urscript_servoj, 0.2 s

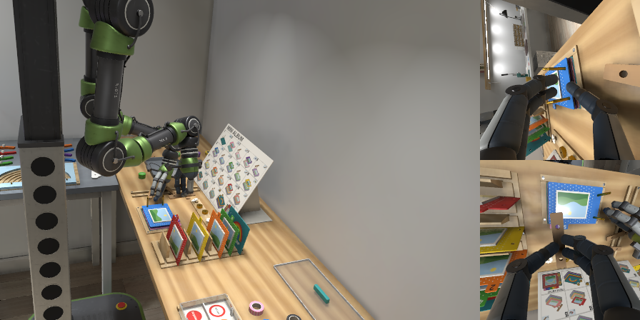R joints -31 -15 112 -26 -108 -73, 319 -95 945, -6 21 -98, -13 97 22, 2, tips 0 -10 144, 12 10 146, -12 10 146. L joints -3 -9 79 19 -84 -125, 266 69 850, -51 -74 -44, 22 39 -90, 12, tips 0 18 147, 12 -12 146, -12 -11 147. Torso joints 803. Base. Camera -90 -1306 1629, 42 82 -39, 91 -40 12
servoj([-0.5479, -0.2654, 1.9626, -0.4532, -1.8899, -1.2753]) # right
rq_move(250) # right
set_thumb([0.000, -0.010, 0.144]) # right
set_index([0.012, 0.010, 0.146]) # right
set_middle([-0.012, 0.010, 0.146]) # right
servoj([-0.0537, -0.1615, 1.3718, 0.3362, -1.4672, -2.1738]) # left
rq_move(230) # left
set_thumb([0.000, 0.018, 0.147]) # left
set_index([0.012, -0.012, 0.146]) # left
set_middle([-0.012, -0.011, 0.147]) # left
set_torso([0.803])
set_base([0.000, 0.000, 0.0000])

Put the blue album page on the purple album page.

servoj([-0.7212, -0.2051, 1.8401, -0.3595, -1.9003, -0.9794]) # right
rq_move(255) # right
set_thumb([0.000, -0.001, 0.140]) # right
set_index([0.012, 0.003, 0.143]) # right
set_middle([-0.012, 0.003, 0.143]) # right
servoj([0.0012, -0.1409, 1.4526, 0.3252, -1.4768, -2.2796]) # left
rq_move(240) # left
set_thumb([0.000, 0.013, 0.146]) # left
set_base([0.000, 0.000, 0.0001])
